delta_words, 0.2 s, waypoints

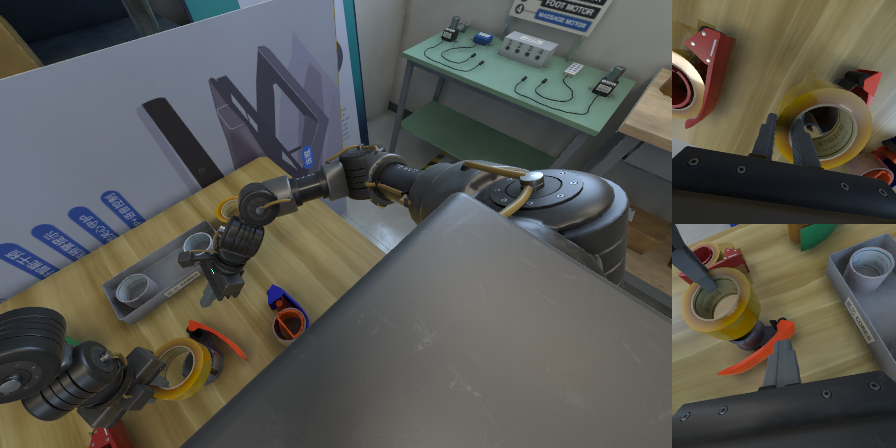R -307 628 218, -54 74 -40, -60 0 80, 0. L -362 633 38, 0 100 0, 51 1 86, 21. Base. Camera 757, 0 82 57, 100 0 0

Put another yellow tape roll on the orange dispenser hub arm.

R right 0 cw 1 open 1 L right 12 down 7 away 13 ccw 1 close 6 B500500500
